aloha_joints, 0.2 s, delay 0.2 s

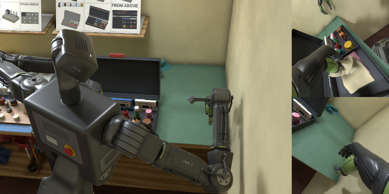R joints 33 49 -16 109 64 -83 -3, 487 -277 939, 1 0 -100, 84 54 0, 47, tips 14 16 125, 21 78 126, 4 78 126, -13 79 122, -28 81 110. L joints 82 85 -97 135 90 -44 -18, 317 222 901, 0 0 -100, -45 90 0, 0, tips 15 -44 123, 21 -57 126, 3 -55 124, -13 -51 122, -28 -53 110. Torso joints 404. Base. Camera -544 -718 1953, 62 46 -63, 57 -82 -4
[1.428, 1.482, -1.696, 2.352, 1.568, -0.766, -0.316, 0.00, 0.015, -0.044, 0.123, 0.021, -0.057, 0.126, 0.003, -0.055, 0.124, -0.013, -0.051, 0.122, -0.028, -0.053, 0.110, 0.573, 0.861, -0.283, 1.903, 1.118, -1.446, -0.059, 0.49, 0.014, 0.016, 0.125, 0.021, 0.078, 0.126, 0.004, 0.078, 0.126, -0.013, 0.079, 0.122, -0.028, 0.081, 0.110, 0.404, 0.000, 0.000, 0.000]

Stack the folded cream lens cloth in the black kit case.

[1.395, 1.537, -1.715, 2.345, 1.590, -0.736, -0.405, 0.00, 0.017, -0.059, 0.116, 0.020, -0.046, 0.121, 0.004, -0.051, 0.122, -0.013, -0.051, 0.122, -0.028, -0.053, 0.110, 0.573, 0.861, -0.283, 1.903, 1.117, -1.446, -0.059, 0.49, 0.015, 0.016, 0.125, 0.021, 0.078, 0.126, 0.004, 0.078, 0.126, -0.013, 0.078, 0.122, -0.027, 0.081, 0.110, 0.404, 0.000, 0.000, 0.000]
